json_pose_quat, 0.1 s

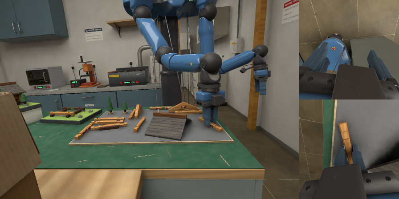R 624 -34 25, 0 1 -100, 17 -99 -1, 18. L 352 405 57, 7 5 -100, 88 -47 4, 94. Base. Camera 1175 -316 271, -97 9 -23, 11 99 -7
{"right": {"position": [0.624, -0.034, 0.025], "rotation": [0.003, -0.997, -0.083, 0.000], "gripper": 0.018}, "left": {"position": [0.352, 0.405, 0.057], "rotation": [0.003, -0.856, -0.515, -0.042], "gripper": 0.094}, "base": [0.000, 0.000, 0.000]}

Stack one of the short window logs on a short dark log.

{"right": {"position": [0.624, -0.034, 0.022], "rotation": [0.003, -0.997, -0.083, -0.002], "gripper": 0.015}}
